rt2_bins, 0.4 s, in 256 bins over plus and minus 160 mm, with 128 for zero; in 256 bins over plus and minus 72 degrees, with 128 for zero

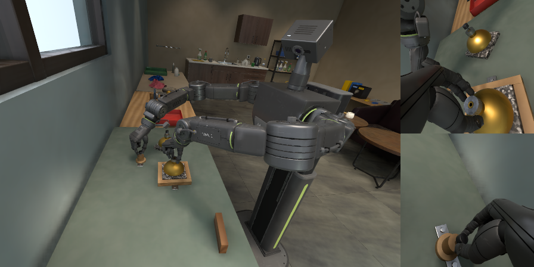R 649 -131 49, 0 1 -100, 87 50 0, 4, tips 13 27 104, 13 49 105, 5 37 58, -8 34 52, -17 33 47. L 521 -14 84, 0 3 -100, -39 92 2, 31, tips 14 -18 104, 21 -62 105, 5 -61 105, -8 -33 51, -18 -33 45. Base. Camera 645 559 512, -32 -83 -46, -95 30 11

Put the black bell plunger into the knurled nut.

0 128 128 128 128 128 128 255 128 128 128 128 128 128 128 128 126 128 128 127 127 128 126 128 127 128 128 128 206 181 127 125 128 127 132 128 128 132 128 128 128 131 128 128 131 128 128 128
